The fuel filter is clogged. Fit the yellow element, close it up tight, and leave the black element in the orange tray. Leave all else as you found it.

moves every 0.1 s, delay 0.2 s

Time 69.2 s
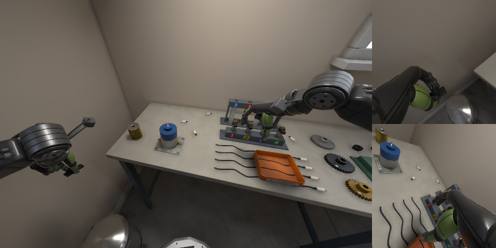C541 R563578333500600500464500593080t515500625i523594626m506594625r490540566l479539560e629547262 L404597307500600500593500462014t515468624i524439625m506439624r490457556l478458550e369557249 E494540

R512500499 L550482510500513500500e520471540
R522499498 L553487509500513499500e524469539
R528498497 L554490508500514499500e528466536
R529499497 L554492507500514500500e532462534
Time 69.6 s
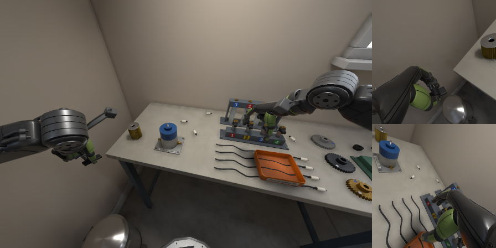C541 R568578333500600500464500593080t515500625i523594626m506594625r490540566l479539560e630549259 L425590311500600500584500445014t515468624i524439625m506439624r490457556l478458550e377544265 E494540

R529499497 L553493507500513500500e536459530
R528498498 L552493507500513499500e540458524
R527498498 L553493507500514499500e542466522
R523498497 L553492507500514499500e541479523
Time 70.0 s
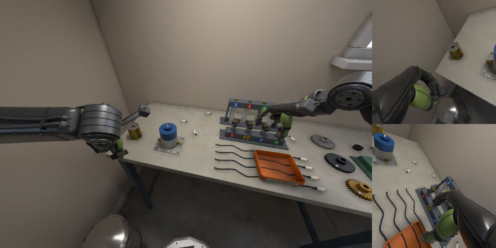C541 R581578332500600500464500593080t515500625i523594626m506594625r490540566l479539560e632553251 L448587315499600499571500429014t515468624i524439625m506439624r490457556l478458550e393527279 E494540

R513499498 L552493507500513499500e539490523
R503499499 L551493507500512499500e540494521
L551494507501509499500e543495519
R499498499 L553493507501506499500e548495518
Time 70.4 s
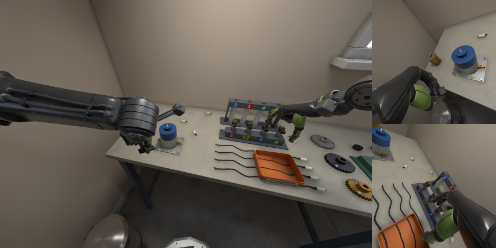C541 R587578332500600500464500593080t515500625i523594626m506594625r490540566l479539560e632554248 L471584318499600499556500417014t515468624i524439625m506439624r490457556l478458550e411520288 E494540

L553494508e550497516
L551497509e551500513
L546506512
L541514515e541520513
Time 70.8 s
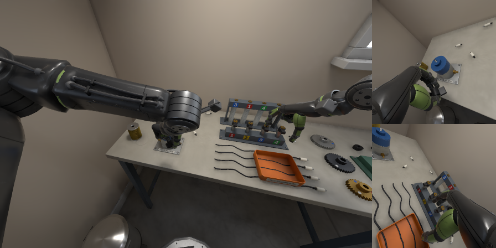C541 R587578332500600500464500593080t515500625i523594626m506594625r490540566l479539560e632554248 L494582322499600500551500414014t515468624i524439625m506439624r490457556l478458550e432519295 E494540

L533522518e533537517
L526527519e526547517
L520530519e521543512
L517532518e519540508
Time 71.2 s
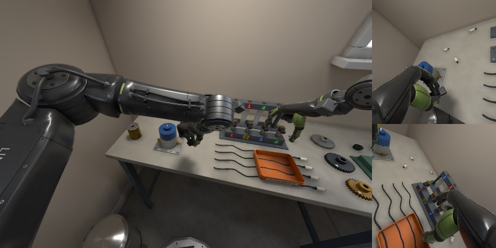C541 R587578332500600500464500593080t515500625i523594626m506594625r490540566l479539560e632554248 L509591330500600499551500414014t515468624i524439625m506439624r490457556l478458550e447533302 E494540

L515531518e519536505
L514531518e516533502
L512528516t502483494m499510495e517533501
Re500499499 L509522513e513530499
